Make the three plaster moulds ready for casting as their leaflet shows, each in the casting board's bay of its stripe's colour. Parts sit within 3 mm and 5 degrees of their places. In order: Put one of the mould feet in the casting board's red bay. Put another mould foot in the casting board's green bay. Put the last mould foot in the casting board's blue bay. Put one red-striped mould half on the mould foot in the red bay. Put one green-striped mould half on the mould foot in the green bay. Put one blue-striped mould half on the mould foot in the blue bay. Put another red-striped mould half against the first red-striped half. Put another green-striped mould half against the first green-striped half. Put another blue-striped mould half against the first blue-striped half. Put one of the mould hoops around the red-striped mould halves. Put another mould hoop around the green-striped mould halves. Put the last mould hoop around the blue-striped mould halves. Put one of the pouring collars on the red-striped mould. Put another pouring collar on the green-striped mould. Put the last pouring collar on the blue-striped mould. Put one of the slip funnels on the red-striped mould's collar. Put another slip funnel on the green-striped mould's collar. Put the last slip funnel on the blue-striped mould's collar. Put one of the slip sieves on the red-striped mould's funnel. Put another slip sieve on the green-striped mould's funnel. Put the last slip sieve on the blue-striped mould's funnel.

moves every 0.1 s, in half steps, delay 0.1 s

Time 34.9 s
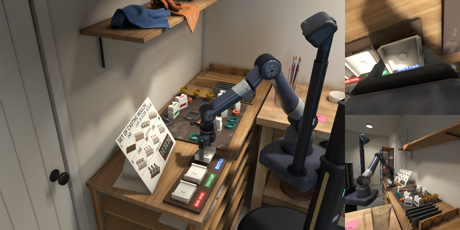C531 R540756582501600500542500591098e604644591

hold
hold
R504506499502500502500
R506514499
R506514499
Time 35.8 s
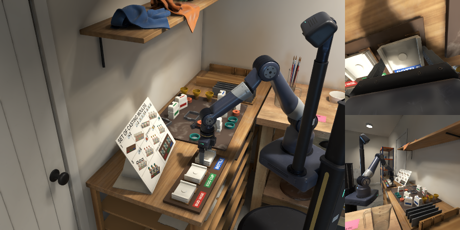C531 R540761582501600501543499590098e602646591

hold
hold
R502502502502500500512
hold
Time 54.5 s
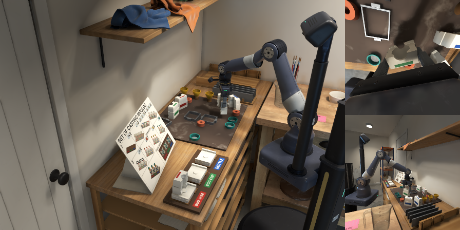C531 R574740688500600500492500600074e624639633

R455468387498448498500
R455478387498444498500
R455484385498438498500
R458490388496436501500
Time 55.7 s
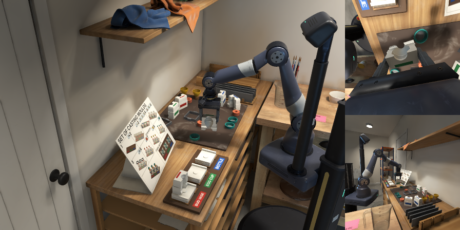C531 R546734621504600499401504512074e616636606

R463498406500438498500
R463498404500438498500
R460498398500436498500
R457498395500436500500
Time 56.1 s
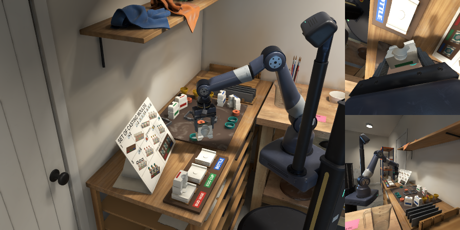C531 R537734600506600502407506464074e609640598

R456500389500438500500
R455502387500440498500
R458506390500446498500
R459508394500450500500
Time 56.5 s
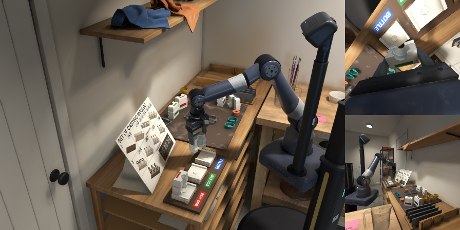C531 R527735576506600505433507426074e600648587

R464508409500460500500
R472510428500472500500
R481514449498482500500
R487514470498490502500
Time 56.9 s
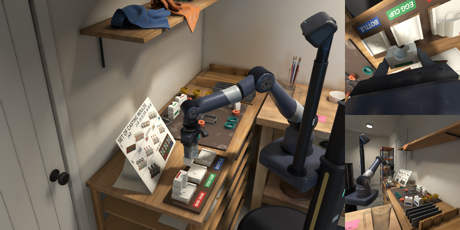C531 R519737558505600506456508411074e594656578

R495508487500494502500
R500500498500498500500
hold
hold
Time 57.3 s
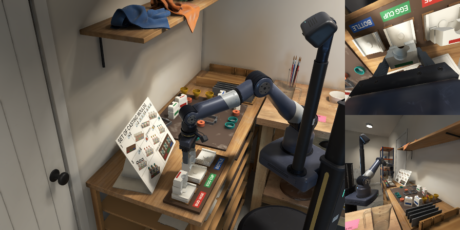C531 R518739555504600506459507409074e593658577

hold
hold
R502498502
R503498503
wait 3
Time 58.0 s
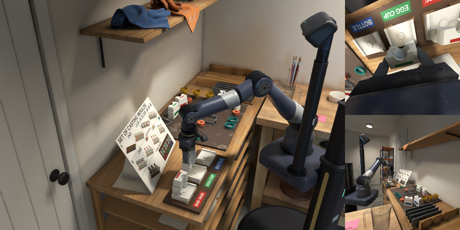C531 R518739555504600506459507409074e593658577

R507508496
R511520494498500500500
R507522494
R503516495498500500500
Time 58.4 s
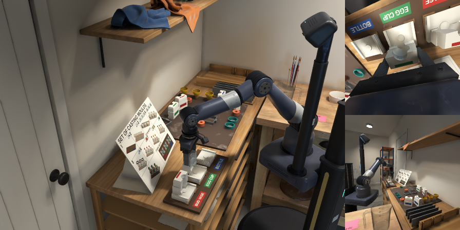C531 R519743554504600505459507409074e593658577

R502512498497500503500
R502510502493500504500
R503508505491500504500
R504506507493500504500
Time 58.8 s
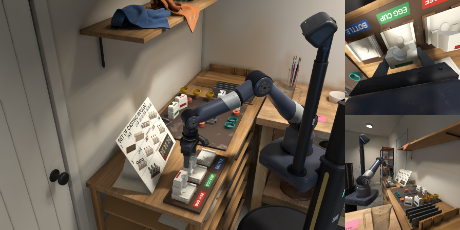C531 R519746554502600501459501409074e593657578

R503502503497500503500
hold
hold
R508498498
R515498495498500500500
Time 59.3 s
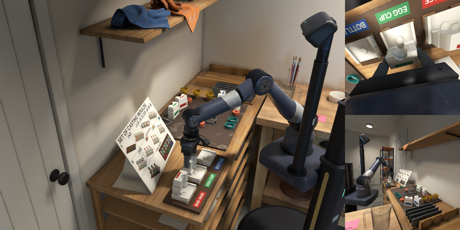C531 R519746555501600499458500409074e594656578

R515498493
R511498496
hold
hold
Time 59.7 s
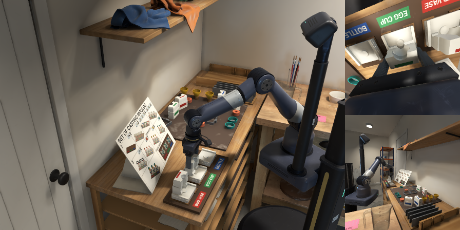C531 R522746553501600499458499409074e595654578

R502498502
hold
R502498502500500500518
hold
hold
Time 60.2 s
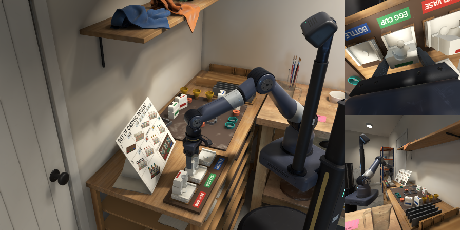C531 R522746553501600499459499409085e595654578

hold
hold
hold
R502480502
R502456502
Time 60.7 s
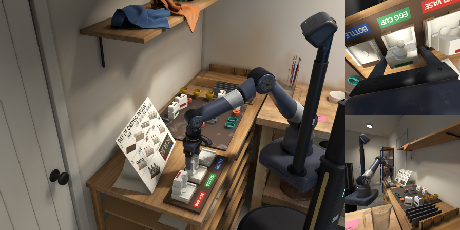C531 R522745553501600499459499409092e596654578

R506424509500502500500
R511406522500506500500
R524406554500514500500
R538422584500522500500
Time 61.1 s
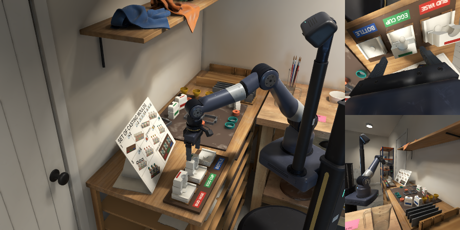C531 R524727559501600498454499411092e602647583

R547444606500530500500
R553466615500536500500
R554486617500540498500
R554496619500542498500
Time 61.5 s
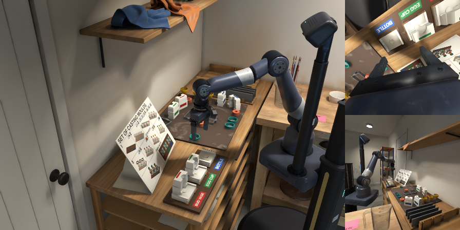C531 R534719579500600498436498423092e615636594

R555504621502544500500
R555508621502548500500
R554512619502550500500
R554514619502552500500
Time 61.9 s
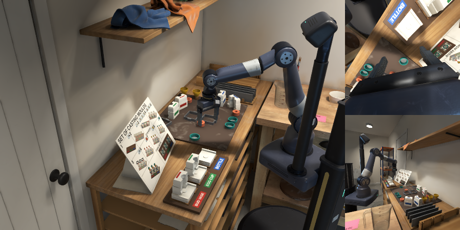C531 R545720605500600498414499450092e625632602

R554514619502552500500
R555514621502554500500
R557514621502556500500
R557514621502556500500
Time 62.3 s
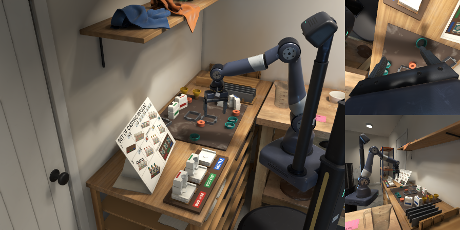C531 R557723631499600499401499488092e631630609

R555514621502554500500
R554516619502552498500
R555516621502554498500
R554514619502552500500
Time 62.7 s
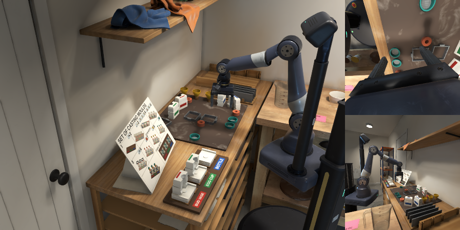C531 R569727656500600499404500528092e633631617

R554514619502550500500
R554514619502548500500
R554518619500544500500
R554520619500542500500
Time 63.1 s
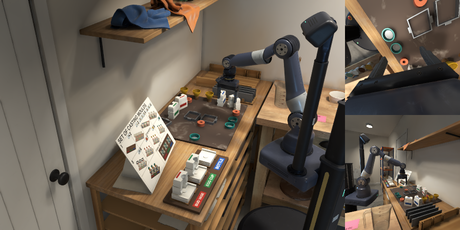C531 R581730682500600500421500561092e632634629

R553520615502540500500
R553522613502536500500
R546524599502528500500
R538524580502522500500
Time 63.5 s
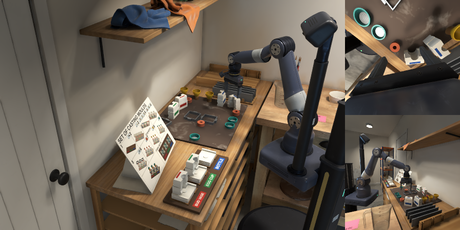C531 R592734706499600499441500581092e632641643

R524522554502514500500
R515520534502508500500
R507512515
hold
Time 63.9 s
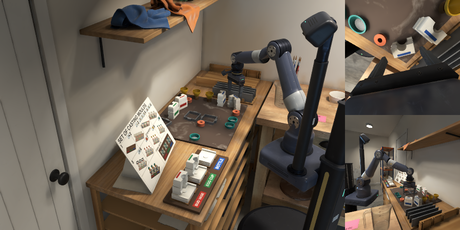C531 R597739717500600500449500586092e632645649

R502498498500500500500
R502498498
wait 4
R501498496
hold
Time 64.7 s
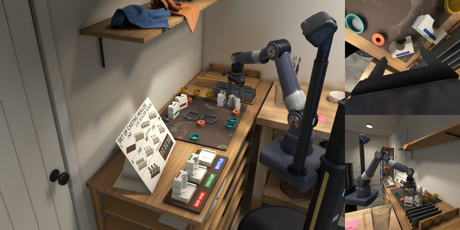C531 R597739717500600500449500586092e632644649

hold
hold
R502512498
R501526496
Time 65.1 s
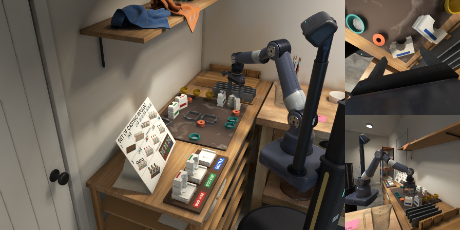C531 R597739716500600500449500586092e632645649

R502536498
R502536498
R502538500
R502536500
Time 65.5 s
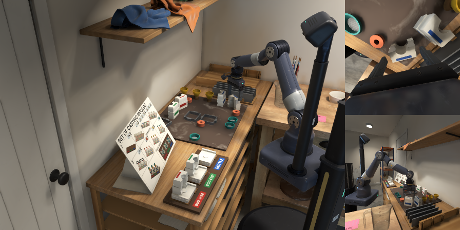C531 R597747716500600500449500586092e630647652

R502524498
R502512498
hold
R502500500
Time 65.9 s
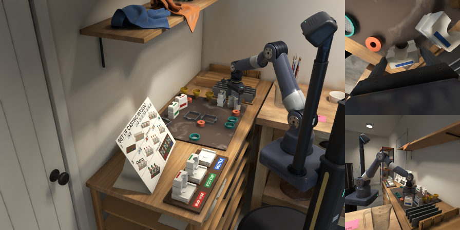C531 R597752716500600500449500586092e630648653

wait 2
R502498498500500500460
R502498498500500500460
R500498500500500500460
R500498500500500500460
